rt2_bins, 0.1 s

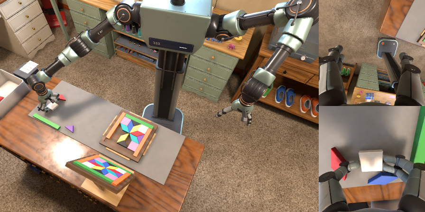R 372 -686 922, 0 0 -100, 93 -37 0, 47, tips 0 -33 129, 12 31 131, -12 32 131. L 411 361 1226, 0 0 -100, 0 -100 0, 126, tips 0 75 145, 12 -74 147, -12 -74 147. Base. Camera 966 54 2084, -54 -5 -84, -18 98 6

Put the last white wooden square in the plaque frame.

0 127 128 128 128 128 128 159 128 128 128 128 128 128 128 128 128 128 128 128 128 128 128 0 128 128 128 128 128 128 128 128 128 128 128 128
